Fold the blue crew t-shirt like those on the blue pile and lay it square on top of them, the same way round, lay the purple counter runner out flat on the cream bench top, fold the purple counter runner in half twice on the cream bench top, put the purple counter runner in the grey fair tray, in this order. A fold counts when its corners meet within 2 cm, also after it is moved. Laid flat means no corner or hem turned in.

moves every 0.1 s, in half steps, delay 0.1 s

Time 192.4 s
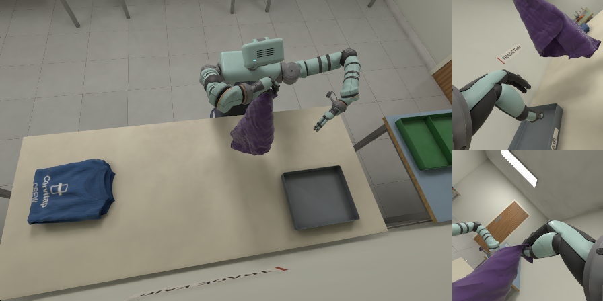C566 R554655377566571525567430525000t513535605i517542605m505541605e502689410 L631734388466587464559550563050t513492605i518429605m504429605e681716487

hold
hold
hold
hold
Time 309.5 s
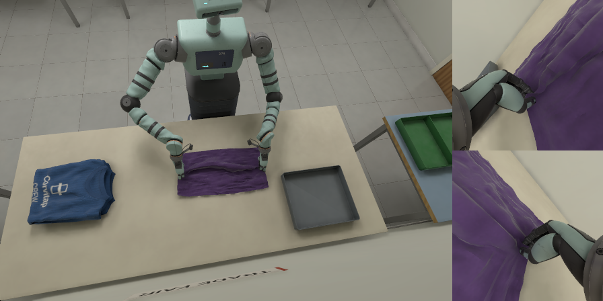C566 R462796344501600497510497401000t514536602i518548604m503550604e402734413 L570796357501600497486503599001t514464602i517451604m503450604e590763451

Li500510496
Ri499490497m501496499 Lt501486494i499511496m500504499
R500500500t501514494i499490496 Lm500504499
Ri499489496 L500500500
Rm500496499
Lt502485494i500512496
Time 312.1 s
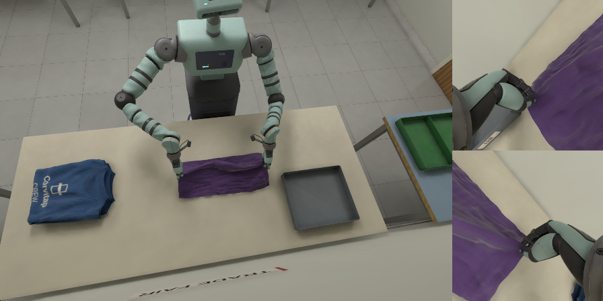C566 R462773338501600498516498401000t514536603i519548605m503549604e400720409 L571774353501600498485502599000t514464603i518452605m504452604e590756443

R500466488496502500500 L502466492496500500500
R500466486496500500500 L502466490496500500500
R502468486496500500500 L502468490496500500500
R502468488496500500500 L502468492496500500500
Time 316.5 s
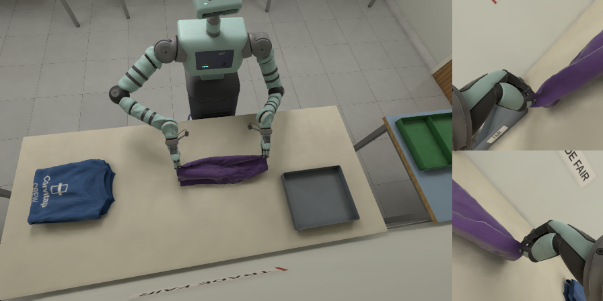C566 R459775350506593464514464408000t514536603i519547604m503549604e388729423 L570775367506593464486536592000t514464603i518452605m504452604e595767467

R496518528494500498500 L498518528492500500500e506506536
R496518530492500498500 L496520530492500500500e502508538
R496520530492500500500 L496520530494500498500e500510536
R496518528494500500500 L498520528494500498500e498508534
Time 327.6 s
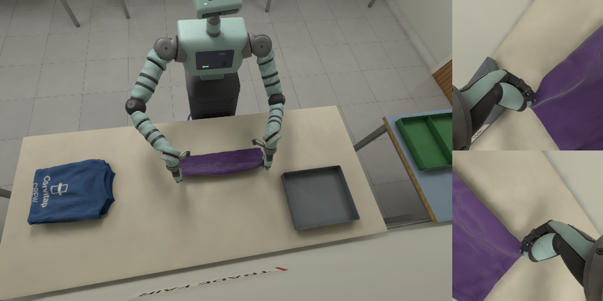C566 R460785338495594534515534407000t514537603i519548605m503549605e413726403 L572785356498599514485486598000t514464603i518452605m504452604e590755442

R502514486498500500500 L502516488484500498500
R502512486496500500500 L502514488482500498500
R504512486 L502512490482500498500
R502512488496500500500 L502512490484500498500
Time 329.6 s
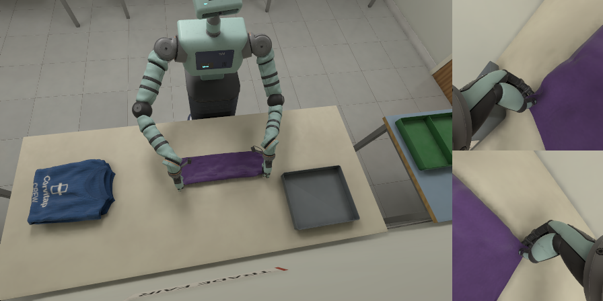C566 R462793330497598521515521404006t513531604i518549605m503550605e417731403 L574793347499600505484495599007t513469604i518450605m504450605e589755440

R500496492492500498500t500494501 L502494492t500506501
R502494490492500500500t500496500i500504500m500504500 L502494490t500504500i500497500m500497500
R502494490494500500500t500499500i500502500m500502500 L502494490498500500500t500501500i500499500m500499500
R502494490494500498500t500497500i500503500m500503500 L502494488t500503500i500497500m500496500
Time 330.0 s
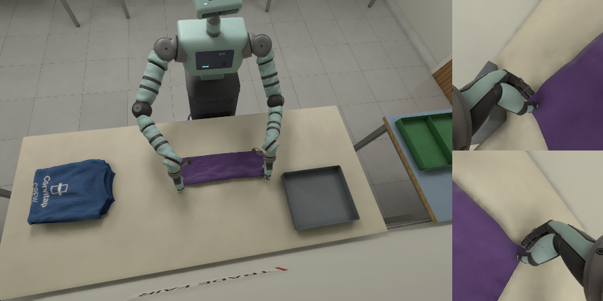C566 R462793327498599516515516403017t513524604i518554605m504554605e418731403 L574793345499600505485495599016t513475605i518446606m504446605e588753438

R502494490492500498500 L502492488496500500500t500501500i500498500m500498500
R502494490492500500500t500496500i500504500m500504500 L502494490t500504500i500496500m500496500
R504492492492500500500t500498500i500502500m500502500 L502492492t500501500i500499500m500499500
R502486496492500498500t500497500i500503500m500503500 L500488496498500498500t500504500i500497500m500497500
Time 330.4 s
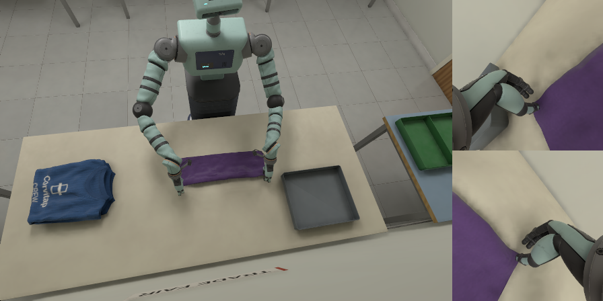C566 R463792324498599510516511402024t512521605i518558605m504558605e418731403 L575792342499600504485496599023t512478605i518443606m504443605e587751436

R500480500492500498500 L500482498496500498500t500501500i500499500m500499500
R500478502490500498500i500502500m500502500 L500478500496500500500t500503500i500497500m500497500
R500478504490500498500t500498500 L500478502496500500500t500501500i500499500m500499500
R500480504492500500500i500501500m500501500 L500478502t500502500i500498500m500498500
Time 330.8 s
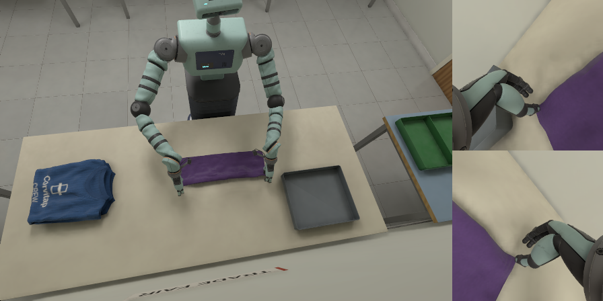C566 R463789324500600504516504401028t512519605i518560605m504560605e415731404 L575789341500600501485499599027t512480605i518441606m504440605e588751436

R500480502492500500500 L502480502498500500500
R500486500 L502486502498500500500
L500494502
hold
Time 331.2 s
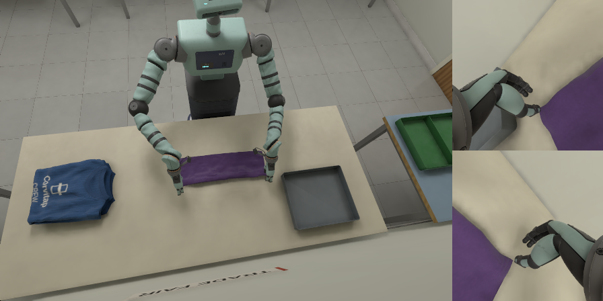C566 R463786324500600500516500401030t512518605i518560606m504560605e413730405 L575786341500600500485500599029t512481605i518440606m504439606e588751436

hold
R506496504498500498500 L494498502498500500500
R514498506496500498500 L488498502496500500500
R520500508494500500500 L482500500494500500500
R526502508492502500500 L478500498490500498500
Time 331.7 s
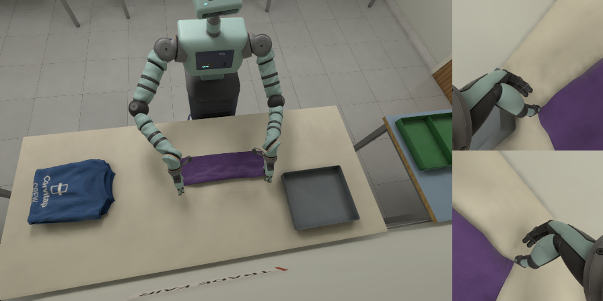C566 R465787324501600498516498401030t512518605i518560606m504560605e414731405 L573787341500600498484502599029t512481605i518440606m504439606e587752437

R530502508490500498500 L474500498490500498500
R528500508490500498500 L474502500492500500500
R530500510492500498500 L476502500492500500500
R530502508492500500500 L476502500490500498500
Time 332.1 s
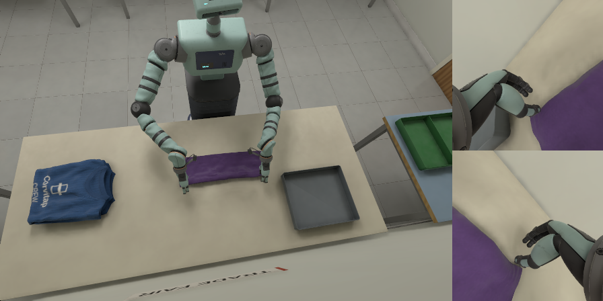C566 R470788325502600492515492401030t512518605i518560606m504560605e415734406 L568787340501600492484508598029t512481605i518440606m504439606e585753437

R524504508492500500500 L480506500492500498500
R520508508494500498500 L486510500494500500500
R512516504496500498500 L492516500496500500500
R506520502498500500500e512506498 L496520502
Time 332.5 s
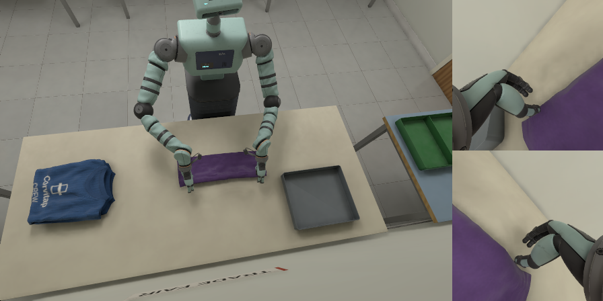C566 R476790326503599487515486402030t512518605i518560606m504560605e418738406 L564790339502599486485514598029t512481605i518440606m504439606e583756438

R504518504 L500516502
R500512504 L500510502
R498504504 L498504506
R498498508 L498500508
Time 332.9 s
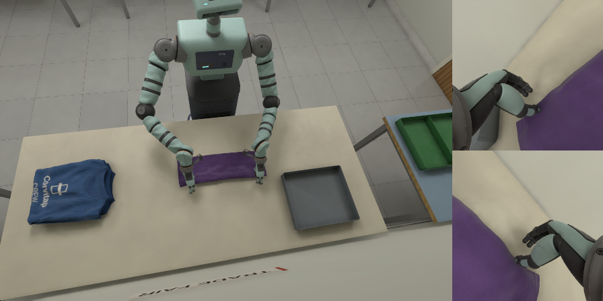C566 R476794326503599486515486402030t512518605i518560606m504560605e419738407 L563794339502599486485514598029t512481605i518440606m504439606e583757439

R500496510 L500496510
R498496512 L500496510
R498496514 L498496512
R498498514 L498496512
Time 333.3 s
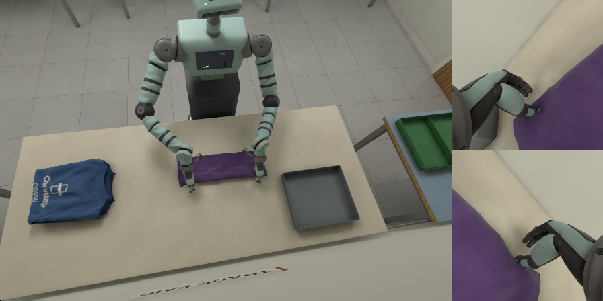C566 R476794328502599486515486402030t512518605i518560606m504560605e417739407 L563794341502599486485514598029t512481605i518440606m504439606e583758441

R498498512 L500496512
R500496512 L500498512
R500496512 L498496512
R498496512 L498496510
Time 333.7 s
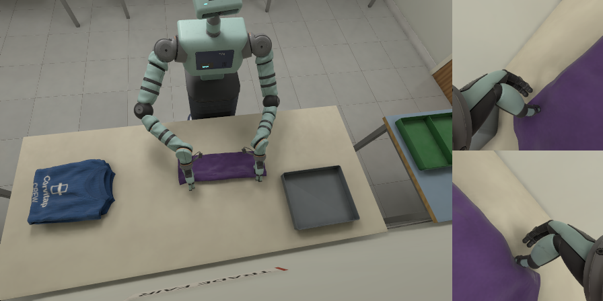C566 R476794330503599486515486402030t512518605i518560606m504560605e416740408 L563794343502599486485514598029t512481605i518440606m504439606e583759442

R498498512 L500498510
R498498510 L500498508
hold
hold
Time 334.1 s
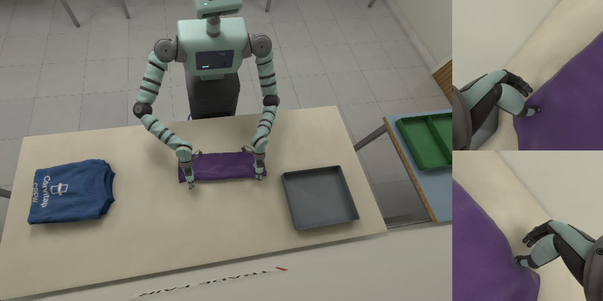C566 R475794332503599486515486402030t512518605i518560606m504560605e415740409 L563794344502599486485514598029t512481605i518440606m504439606e584760443

L500496502
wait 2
R500488504 L500490504
R500480506 L500482504
R500472508 L500472506
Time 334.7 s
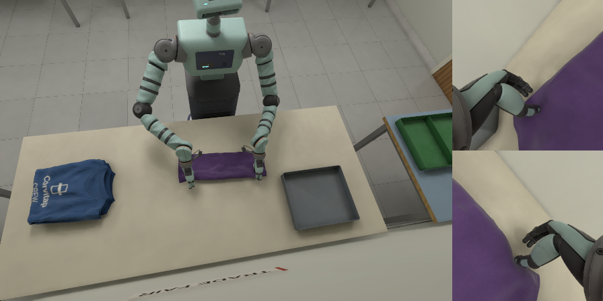C566 R475793333503599486515486402030t512518605i518560606m504560605e414739409 L563793344502599486485514598029t512481605i518440606m504439606e584760443

R498466510i500501500 L500466510
R494466516 L502468516
R490472524502502500500t500499500m500501500 L504472522502500500500t501501500i500499500m500499500
R486482534 L506480530
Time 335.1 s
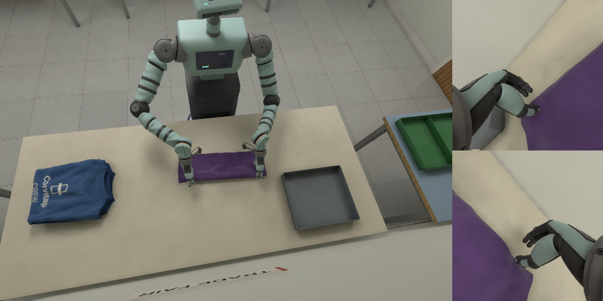C566 R475787335503599486515486402030t512518605i518561606m504561605e410737410 L563787347502599486485514598029t512481605i518440606m504439606e585760445

R484488540504504500500t500498500i500501500m500501500 L508488536504500500500t500502500
R480494542m500501500e474494514 L510492540504500500500i500499500m500499500
R480496544504504502500i500501500m500501500 L510496544504500500500
R480496544504504502500 L510496544504500500500t500501500e518508526
